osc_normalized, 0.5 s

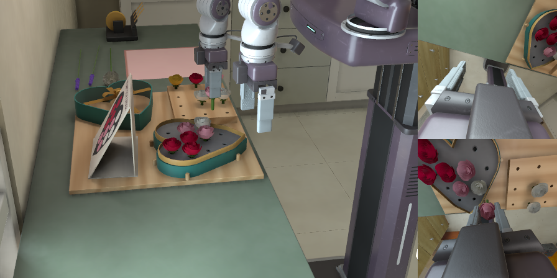R 349 -74 154, 0 -1 -100, 10 -100 1, 32. L 317 251 240, -1 0 -100, 10 -100 0, 94. Base. Camera 586 1282 769, -14 -86 -48, -99 16 1

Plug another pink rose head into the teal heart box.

[-0.067, 0.233, -0.088, -0.001, 0.004, -0.147, 0.37, 0.001, 0.003, -0.001, 0.000, 0.000, 0.000, -1.00, 0.000, 0.000, 0.000]
